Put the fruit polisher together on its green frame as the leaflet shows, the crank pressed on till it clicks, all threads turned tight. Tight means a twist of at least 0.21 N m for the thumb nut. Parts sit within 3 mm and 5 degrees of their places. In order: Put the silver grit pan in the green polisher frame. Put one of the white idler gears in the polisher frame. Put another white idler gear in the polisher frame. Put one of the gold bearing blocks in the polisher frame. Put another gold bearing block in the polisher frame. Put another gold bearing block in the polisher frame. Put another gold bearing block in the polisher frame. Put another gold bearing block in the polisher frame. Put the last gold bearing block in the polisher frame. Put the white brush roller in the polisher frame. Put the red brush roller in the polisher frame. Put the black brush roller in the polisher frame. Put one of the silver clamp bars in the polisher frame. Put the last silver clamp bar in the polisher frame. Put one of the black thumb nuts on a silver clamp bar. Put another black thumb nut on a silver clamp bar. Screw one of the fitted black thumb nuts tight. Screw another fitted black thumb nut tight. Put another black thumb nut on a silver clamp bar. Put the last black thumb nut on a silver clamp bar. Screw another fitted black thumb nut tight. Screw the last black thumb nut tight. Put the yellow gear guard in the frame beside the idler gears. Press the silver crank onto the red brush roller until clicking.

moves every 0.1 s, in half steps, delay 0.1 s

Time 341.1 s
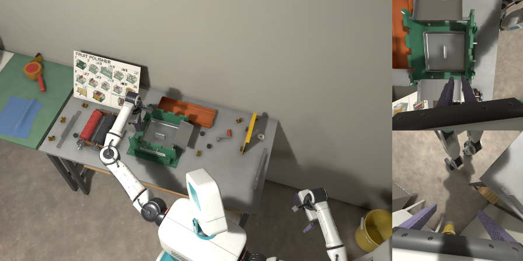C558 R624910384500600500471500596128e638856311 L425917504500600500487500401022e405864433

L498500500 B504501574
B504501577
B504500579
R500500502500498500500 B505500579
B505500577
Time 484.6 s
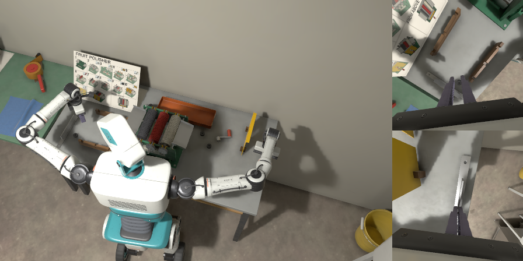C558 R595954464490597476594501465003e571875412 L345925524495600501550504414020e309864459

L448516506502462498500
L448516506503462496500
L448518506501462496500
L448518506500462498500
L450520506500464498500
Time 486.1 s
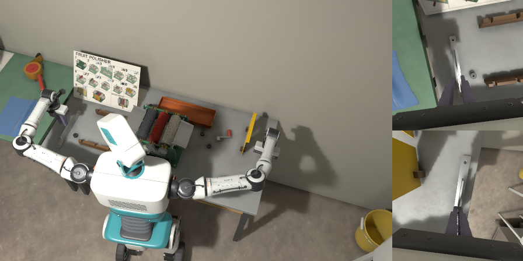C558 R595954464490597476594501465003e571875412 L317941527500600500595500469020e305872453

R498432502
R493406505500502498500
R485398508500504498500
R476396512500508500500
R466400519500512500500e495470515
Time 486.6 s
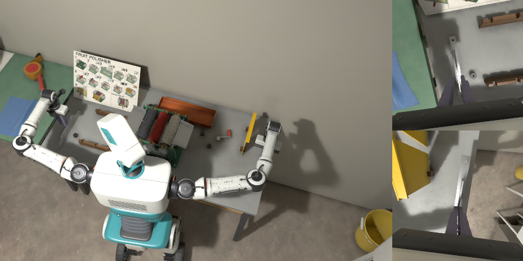C558 R593935465491597477593500463003e571873410 L317941527500600500595500469020e305872453

R453408527500514498500e493464517
R440418535500518498500e491462521
R428432541502522498500e490462523 Le500494500
R420446546502526498500e490466527
R413462550502528498500e489474531
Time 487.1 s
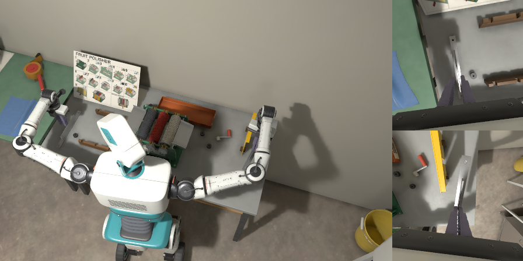C558 R579912473489597480586499449003e569863415 L317941527500600500595500469020e305871453

R408476554502530498500e487478530
R406486553502530500500e487480532
R406494555504530501500e486482534
R405500557504532501500e484480536
R403502557504532501500e481482539
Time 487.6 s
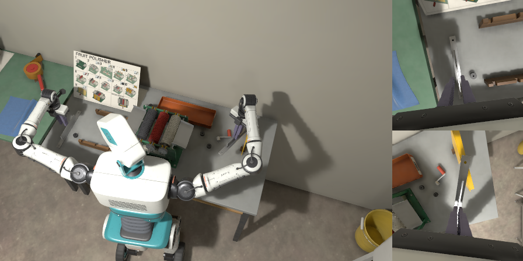C558 R554906487486598485569499428003e566857424 L317940527500600500595500469020e305871453

R403500557502532500500e477480543
R403500557502530500500e472478546
R403502557502530500500e468478547
R406502555504532501500
R406500555504532503500
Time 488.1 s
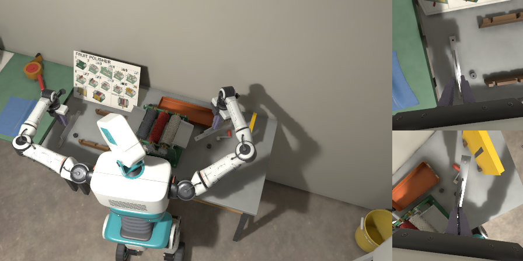C558 R528906502484598491545500411003e558851437 L317941527500600500595500469020e305871453

R403500557502530502500
R403502557502530502500
R405500557502532502500
R406500555501532504500
R406502555501530504500e439486549
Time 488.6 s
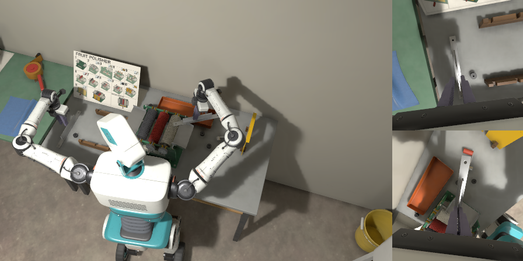C558 R501906517481598498516501401003e546847451 L317941527500600500595500469020e305871453

R405504557501530504500e434488546
R405504557501530504500
R406508555501530504500
R410512552501530504500
R421518546501526504500
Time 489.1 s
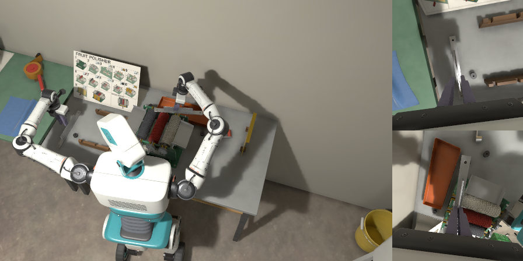C558 R475908533477597503488501401003e527845465 L317941527500600500595500469020e305871453

R435522540501520504500
R455528527502514502500
R473530516502510502500
R489520508
hold
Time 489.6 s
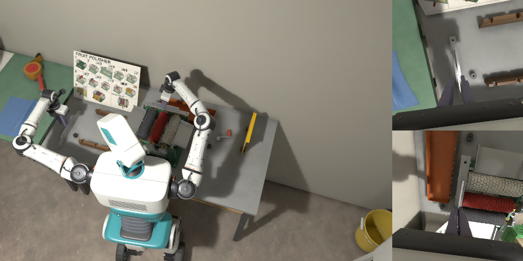C558 R459915541475597508470500405003e514849472 L317941527500600500595500469020e305871453

hold
hold
R500500500
R500506500
R500510500498500498500
R502512500
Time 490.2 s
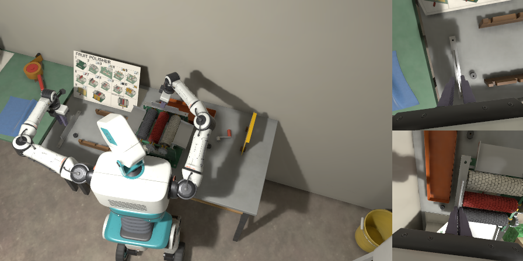C558 R459916542475596508470501405003e514850472 L317941527500600500595500469020e305871453

R500510500
R500510500
R502510500
R502512500
R500510500
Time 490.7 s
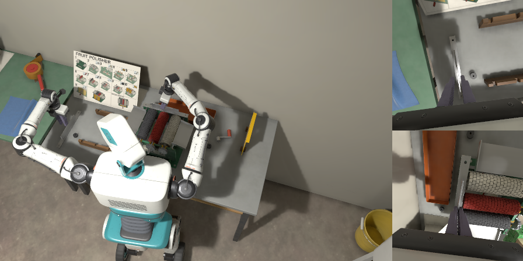C558 R459919542476597508470500405003e514851473 L317941527500600500595500469020e305871453

R500510500
R500510500
hold
hold
R500506498500500500510
hold
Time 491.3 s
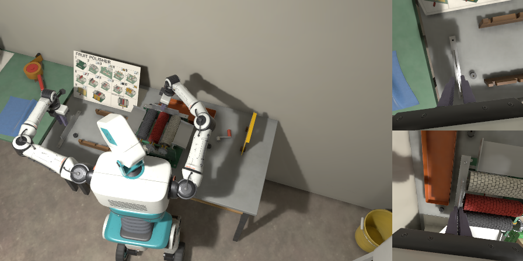C558 R459921542475597508470500405003e514852473 L317941527500600500595500469020e305871453

hold
hold
R500494500 L500504500
R500468500 L500522498
R505446497500498498500 L501542496
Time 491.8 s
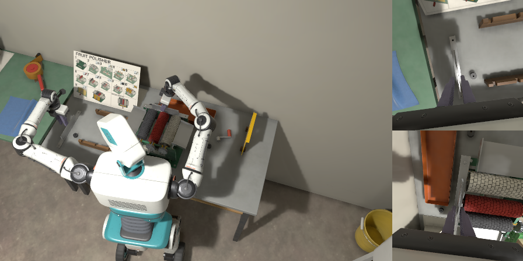C558 R459922542475597508470500405013e515852473 L317941527500600500595500469020e305871453

R522452479501490496500 L500550498
R545470461501482494507 L500546500
R568482446503474492500 L500536500
R580488434504468490514 L500526500500500500480
R583492429504466488500 L500516500
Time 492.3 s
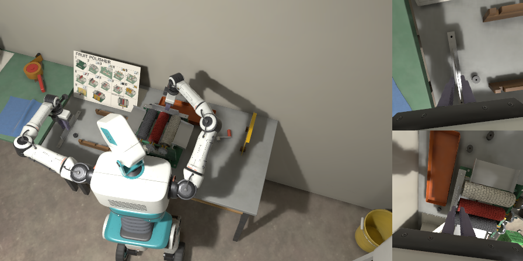C558 R468911535479597507482503402017e523846467 L317952527500600500595500469020e305874453

R585496427502466488507
R585498427502464488500e569490440 L500502500
R585498427500464490507
R587498427500466490500
R587500427500466490500 L500500500
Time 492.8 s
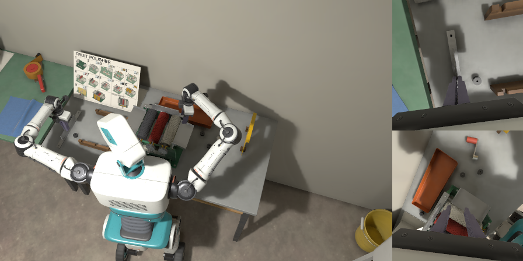C558 R491910515486599505515507401041e544843450 L317955527500600500595500469003e305874454

R587500429498464489500
R585498429498464489500
R585498429498466489500
R582498430498468489500e540522432
R573498437498470489500
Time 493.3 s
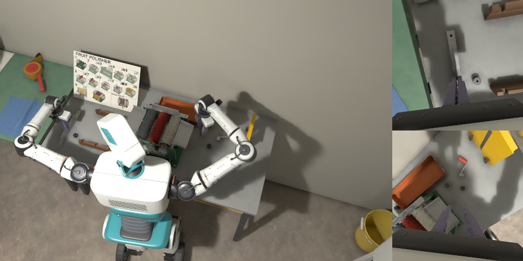C558 R514910495494600503547505412041e560849431 L317955527500600500595500469003e305874454

R561500447495474491500
R549500459495480493500
R537498470497486495500
R521498483
hold
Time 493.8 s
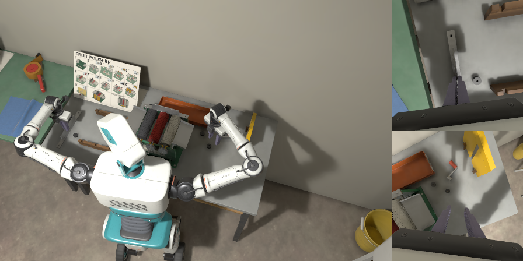C558 R530909482500600501565500424041e567855418 L317955527500600500595500469003e305874454

hold
hold
L500466500
L502432500500502500500
L511408498500504500500
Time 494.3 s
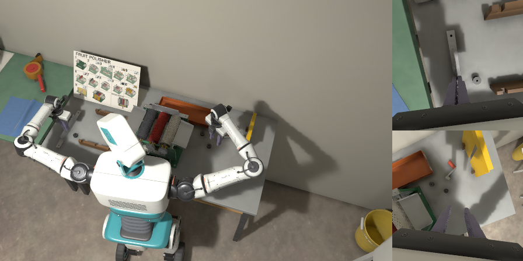C558 R531909482500600500565500424041e567856418 L317952527500600500595500469003e305874453

L517398495500506500500e501474494
L528396492500510500500e504470501
R500500500 L540400488498514500500e507474507
L555410485498520500500
L568420481500524500500
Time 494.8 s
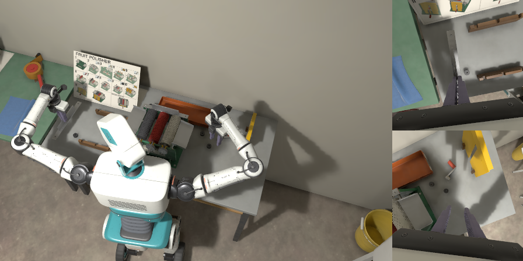C558 R531909482500600500565500424041e567856418 L325923524500600500592500460003e305867453

L579434477500528500500
L589448474498532500500
L598464474498534500500
L602476472498536498500
L602488470500538498500e521472522
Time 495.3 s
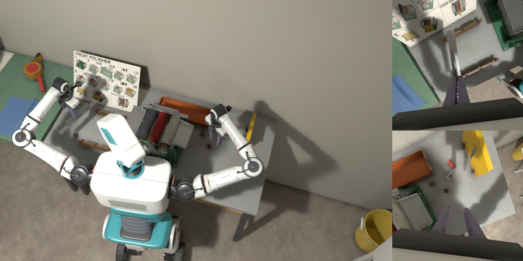C558 R531909482500600500565500424041e567856418 L346909519499600500578501438003e308861457

L605494469500538498500e524468524
L605496469500536498500
L605496469498536498500
L605498469498538498500
L606498469500538498500
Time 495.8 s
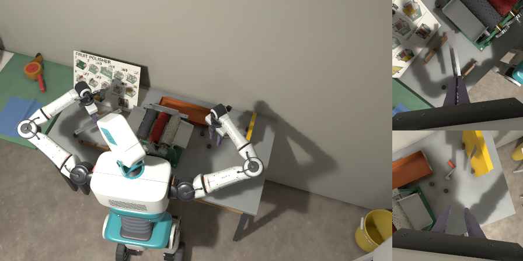C558 R531909482500600500565500424041e567856418 L374907510499600500552501414003e316854465

L606498469500538498500e558464540
L606496469500538498500
L606496469500536498500
L605500469498536498500
L605502469498538498500e581476538
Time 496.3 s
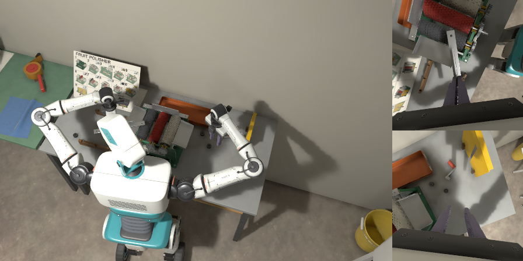C558 R531909482501600500565500424041e567856418 L406906500499600501515501401003e337844479

L605504467500538498500
L603508468500536498500
L598514470500534498500
L585524474500530498500
L568530479500524498500e564504517
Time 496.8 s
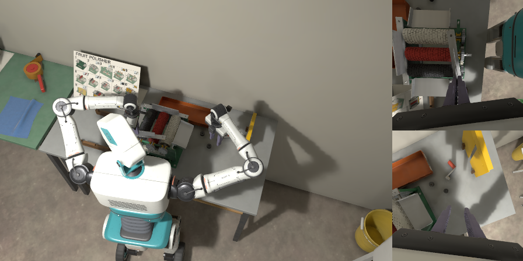C558 R531909482501600500565500424041e567856418 L433909492499600500480500402003e360841487

L545534485500516498500e543506511
L526534492500510500500
L511522498
hold
hold
